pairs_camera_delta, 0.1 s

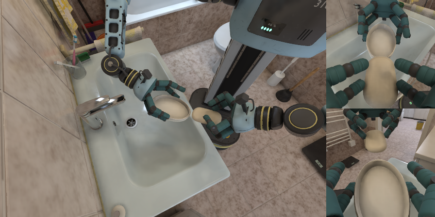R 26 -12 543, 83 56 7, -49 78 -39, 94, tips 19 -62 131, 19 48 132, -19 46 132, -19 -46 131. L 131 16 498, -78 -5 63, 39 -82 42, 32, tips 19 26 114, 19 -23 113, -19 -30 116, -19 31 115. Camera 651, 1 -45 -89

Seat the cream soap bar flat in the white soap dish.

R: position x=+0 y=+0 z=+0 grip=+1 thumb thumb_x=+0 thumb_y=+1 thumb_z=+0 index index_x=+0 index_y=+0 index_z=+0 middle middle_x=+0 middle_y=-11 middle_z=+0 ring ring_x=+0 ring_y=+11 ring_z=+0 | L: position x=-12 y=-5 z=+3 rotation rx=+0.0 ry=+0.5 rz=-0.8 grip=+1 thumb thumb_x=+0 thumb_y=+0 thumb_z=+0 index index_x=+0 index_y=+0 index_z=+0 middle middle_x=+0 middle_y=+9 middle_z=-2 ring ring_x=+0 ring_y=-9 ring_z=-2
